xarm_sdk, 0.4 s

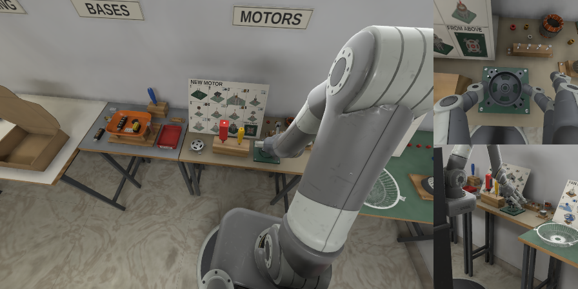R 544 33 78, 55 7 -83, 13 -99 0, 67, tips 0 -47 176, 30 98 175, 0 43 178, -30 95 176. Base. Camera 9 175 809, 54 14 -83, 26 -97 0
arm.set_servo_cartesian([543.8, 32.8, 78.0, 180.0, -33.6, 7.4])
arm.set_gripper_position(371)
arm.move_thumb(0.0, -46.9, 175.8)
arm.move_index(30.3, 98.2, 175.3)
arm.move_middle(0.0, 42.9, 177.8)
arm.move_ring(-30.3, 94.7, 176.0)
base.move(0.0, 0.0, 0.0)

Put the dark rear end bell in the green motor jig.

arm.set_servo_cartesian([544.0, 32.9, 68.4, 179.9, -33.7, 7.5])
arm.set_gripper_position(290)
arm.move_thumb(0.0, -36.4, 173.9)
arm.move_index(30.3, 97.9, 175.5)
arm.move_middle(0.0, 26.9, 174.8)
arm.move_ring(-30.3, 94.8, 176.0)
